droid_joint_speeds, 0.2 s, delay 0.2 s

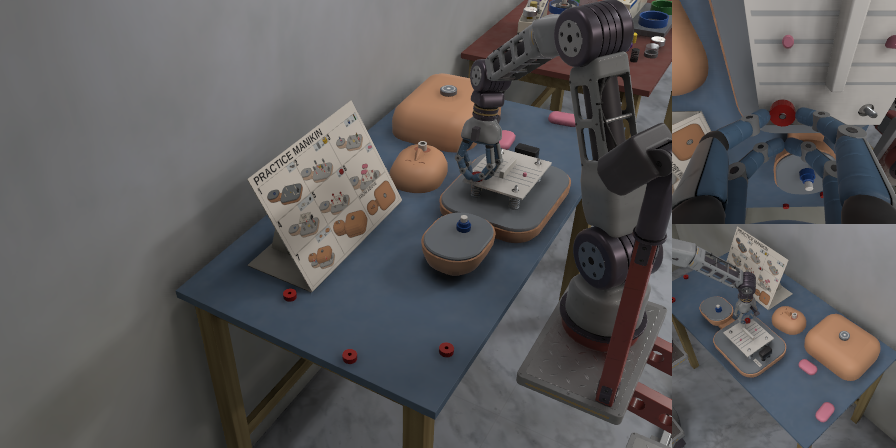R joints 34 18 112 11 57 139, 712 -223 122, 0 19 -98, -100 0 0, 28, tips 18 -23 148, 18 21 147, -18 7 142, -18 -7 143. Torso joints 311. Base. Camera 129 1196 1108, 47 -65 -60, -83 -55 -5

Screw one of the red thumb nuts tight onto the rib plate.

[-0.23, -0.36, 0.30, -0.02, 0.02, -0.01, 0.67, 0.000, -0.031, 0.001, 0.000, 0.041, 0.007, 0.000, 0.077, 0.022, 0.000, -0.078, 0.022, 0.000, 0.000, 0.000, 0.00]
